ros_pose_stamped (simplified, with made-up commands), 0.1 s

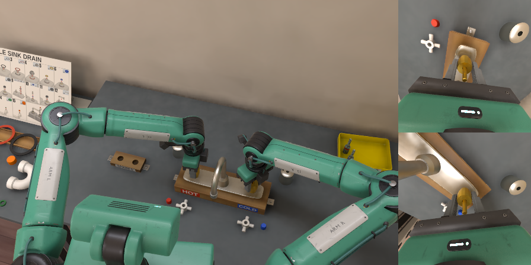R 490 -264 85, 0 1 -100, 64 -76 0, 34. L 534 -69 86, 0 1 -100, 99 -12 0, 35. Base. Camera -222 -188 1260, 61 8 -79, 9 -100 -3
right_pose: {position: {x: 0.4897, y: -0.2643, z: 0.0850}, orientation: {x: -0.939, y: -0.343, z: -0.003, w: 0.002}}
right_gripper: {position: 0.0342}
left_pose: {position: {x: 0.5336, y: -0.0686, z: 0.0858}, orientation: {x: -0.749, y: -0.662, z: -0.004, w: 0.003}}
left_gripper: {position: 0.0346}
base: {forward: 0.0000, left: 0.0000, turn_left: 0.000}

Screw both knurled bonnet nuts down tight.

right_pose: {position: {x: 0.4896, y: -0.2641, z: 0.0848}, orientation: {x: -0.988, y: -0.155, z: -0.003, w: 0.002}}
right_gripper: {position: 0.0000}
left_pose: {position: {x: 0.5339, y: -0.0685, z: 0.0859}, orientation: {x: -0.863, y: -0.505, z: -0.004, w: 0.003}}
left_gripper: {position: 0.0000}
